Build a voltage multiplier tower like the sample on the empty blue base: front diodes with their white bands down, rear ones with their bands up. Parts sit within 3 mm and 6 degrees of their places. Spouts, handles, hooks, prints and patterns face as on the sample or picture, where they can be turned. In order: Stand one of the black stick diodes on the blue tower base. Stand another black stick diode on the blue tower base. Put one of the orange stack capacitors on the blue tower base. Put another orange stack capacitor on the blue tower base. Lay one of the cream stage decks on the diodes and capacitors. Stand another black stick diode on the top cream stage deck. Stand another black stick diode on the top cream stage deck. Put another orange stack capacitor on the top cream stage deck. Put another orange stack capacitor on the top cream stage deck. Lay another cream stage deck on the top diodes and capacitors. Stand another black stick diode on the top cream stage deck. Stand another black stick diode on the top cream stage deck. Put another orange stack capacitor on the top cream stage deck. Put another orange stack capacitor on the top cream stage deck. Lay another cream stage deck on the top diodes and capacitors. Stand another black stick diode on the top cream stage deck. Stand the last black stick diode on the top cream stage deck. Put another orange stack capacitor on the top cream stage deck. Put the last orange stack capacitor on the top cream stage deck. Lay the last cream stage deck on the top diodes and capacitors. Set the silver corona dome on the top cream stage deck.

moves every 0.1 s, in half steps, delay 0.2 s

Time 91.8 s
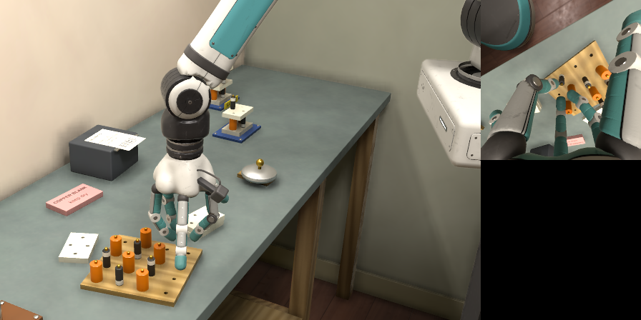C525 R488649485500600500404500527022t500481647i613463629m511516646r489516647l387463629e550507501

R502538501
R503532503
R503520503
R502508501
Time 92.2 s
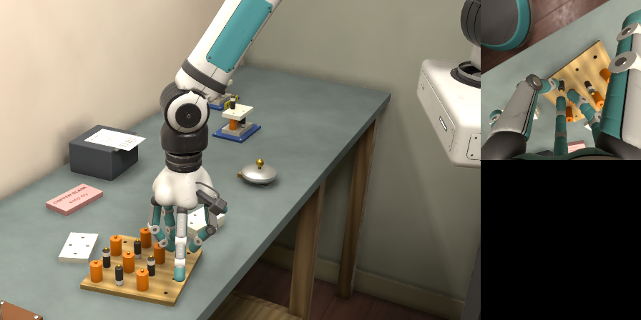C525 R488656485500600500404500527022t500481647i613463629m511516646r489516647l387463629e547512500

hold
hold
Rt500502500m499499500r501499500
Rt500506500m497496500r503496500
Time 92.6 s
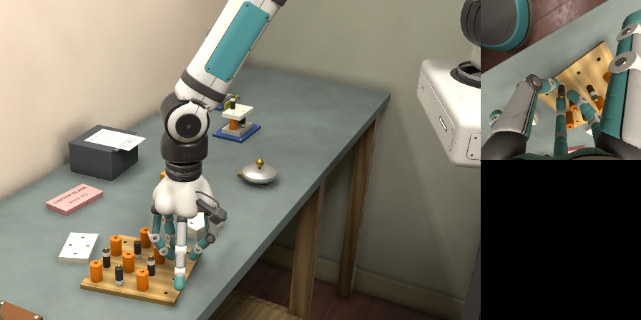C525 R488659485500600500404500527022t500481647i613463629m511516646r489516647l387463629e546514500

hold
Rt500506500m497496500r503496500
Rt500506500m497496500r503496500
Rt500506500m497496500r503495500
Rt500506496m497496497r504495497
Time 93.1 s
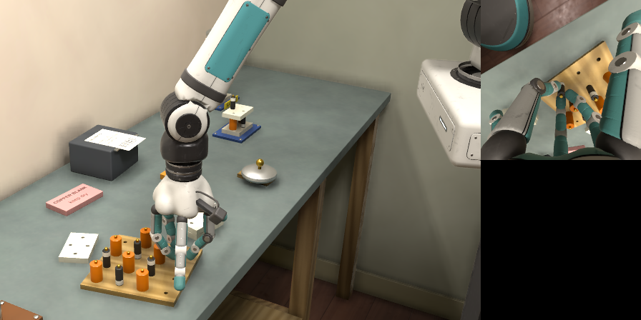C525 R488659485500600500404500527012t500487647i613463629m509512647r491512647l387463629e546514500

Rt500516488i497501502m491487490r510487489l503501502
Rt500526479i494502505m486480483r515480482l506502505
Rt500527478i494502505m485480482r515479481l506502505
R503496503t500526479i494502505r515480482l506502505
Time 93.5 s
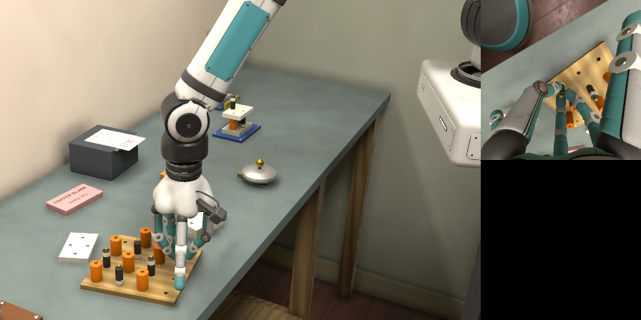C525 R488659485500600500404500527008t500489647i612464630m508510647r492511647l388464630e546514500

R503482503t500526480i494502505l506502505
R502468507t500525480i494502504l506502504
R507462526i494502504l506502504
R510466553500502500500i494502504l506502504
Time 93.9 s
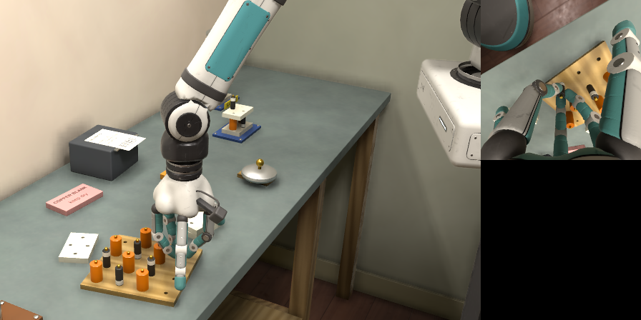C525 R488658485500600500404500527007t500491646i604466636m508510646r492510646l396466636e547513500

R513472581t500525481i493502504m485481483l507502504
R516478599500502500500i493502504l507502504
R518482606500504500500
R519486608i495502502r516480482l505502502
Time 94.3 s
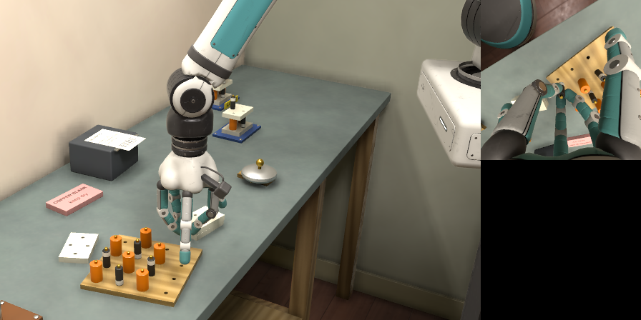C525 R490651496500600500404500528007t500491645i597468641m508510646r492510646l403469641e550506506

R518488609500502500500
R518488609500504500500
R518490609
R518490609503502500500
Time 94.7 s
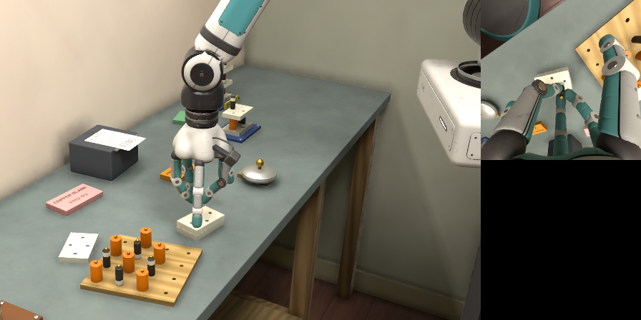C525 R493648519500600499405500530007t500491645i590471645m508510646r493510646l410471645e552502519

R519490608503504500500
R519490608
R518492609500504500500
R518492609
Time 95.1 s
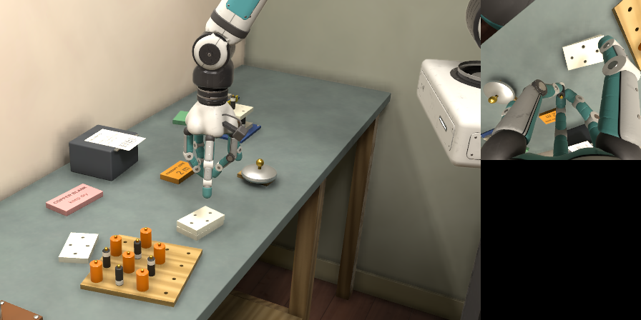C525 R497646542500600500405500532007t500491645i589471645m508510646r493510646l411471645e555500531

R519490608501504498500m484481482
R518490606
R518490606502502501500
R519490608502504501500
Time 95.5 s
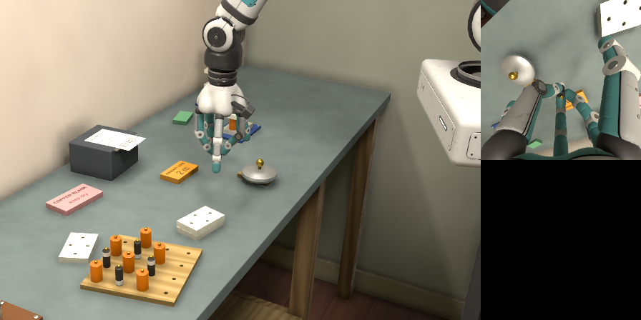C525 R501645566500600500406500535007t500491645i589471645m507510646r493510646l411471645e558500544

R518490609
R518490606500502500500
R518490606500504500500
R518490606
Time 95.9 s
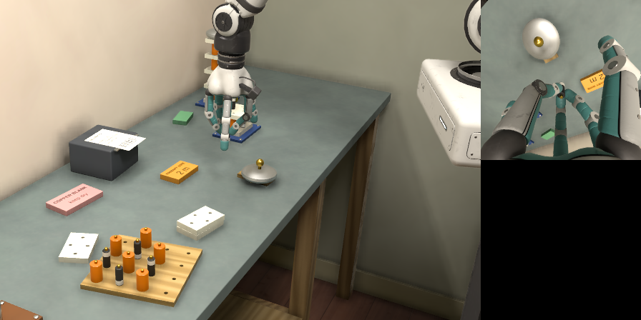C525 R505643590500600500407500537007t500491645i589471645m507510646r492510646l411471645e562503555

R518492606501502498500
R518490606503504500500
R518490606
R519492605502502501500
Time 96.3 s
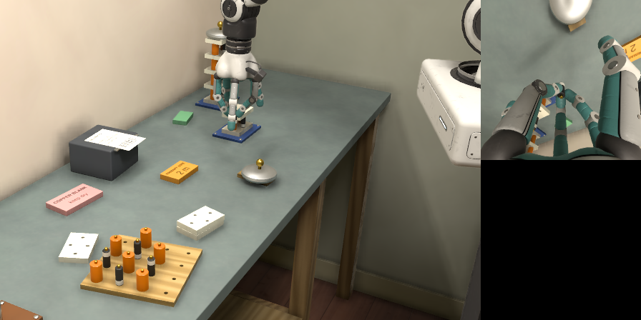C525 R509641613500600499408501538007t500491645i589471645m507510646r492510646l411471645e565508566

R517496595500502500500t500524482m483481482r517480481
R514498583500504500500
R509502555
R505506528
